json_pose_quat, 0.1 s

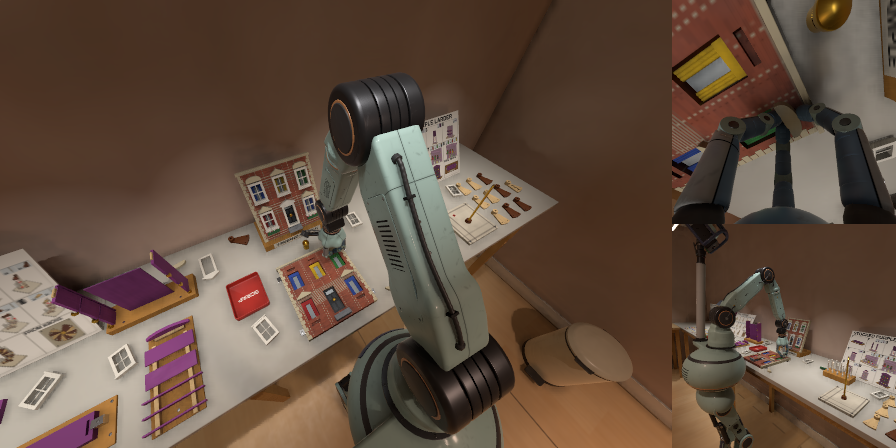R 439 -35 32, 8 -3 -100, 53 -85 6, 14, tips 0 -11 145, 21 12 146, -8 3 145. Base. Camera 35 173 745, 55 -31 -78, -49 -87 0
{"arm": {"position": [0.439, -0.035, 0.032], "rotation": [0.025, 0.960, 0.277, 0.032], "gripper": 0.014, "thumb": [0.000, -0.011, 0.145], "index": [0.021, 0.012, 0.146], "middle": [-0.008, 0.003, 0.145]}, "base": [0.000, 0.000, 0.000]}

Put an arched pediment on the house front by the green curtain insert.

{"arm": {"position": [0.439, -0.035, 0.030], "gripper": 0.011, "thumb": [0.000, -0.011, 0.146], "middle": [-0.008, 0.004, 0.145]}}
